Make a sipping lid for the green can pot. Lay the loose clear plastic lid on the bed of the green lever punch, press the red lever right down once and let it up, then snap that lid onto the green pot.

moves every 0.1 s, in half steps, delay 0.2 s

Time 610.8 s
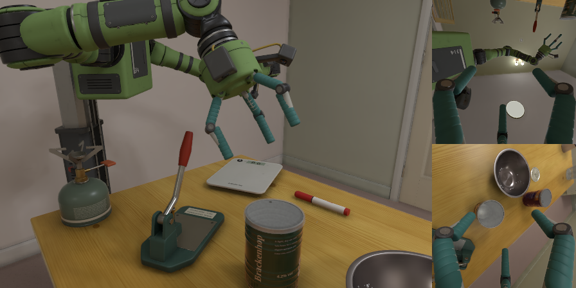C518 R516533350540582460558443441102e424495375 L517516502437500423567550445102e492522581

hold
hold
hold
hold
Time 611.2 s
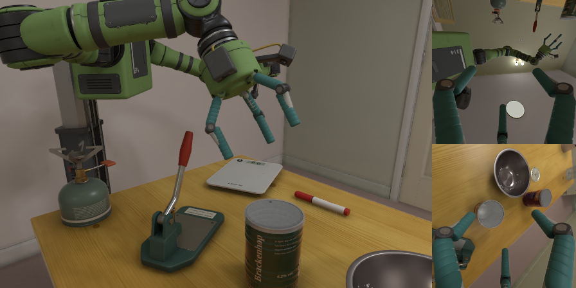C518 R516533350540582460558443441102e424495375 L517516502437500423567550445102e492522581

done
